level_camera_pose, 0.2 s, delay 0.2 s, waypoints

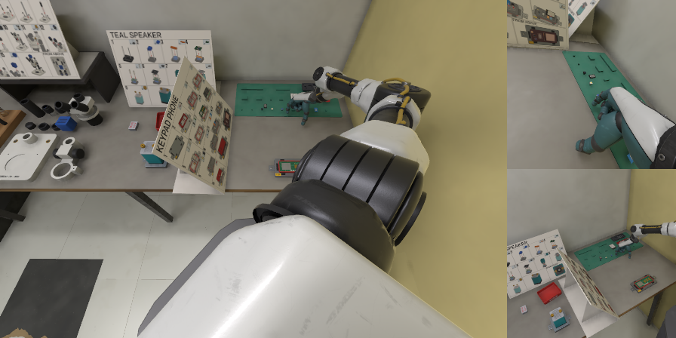R 183 652 639, -15 98 -16, -65 2 76, 53, tips 15 0 125, 15 93 125, 6 44 74, -10 40 66, -21 39 59. Base. Head -50 60. Camera 684, 0 87 50, 100 0 0
R546663410485598484435502576053t500500500i500500500m500500500r500500500l500500500 B500500500 E500500

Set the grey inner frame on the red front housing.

R548664423480598492476503597052i500501500m500500499 B500501500
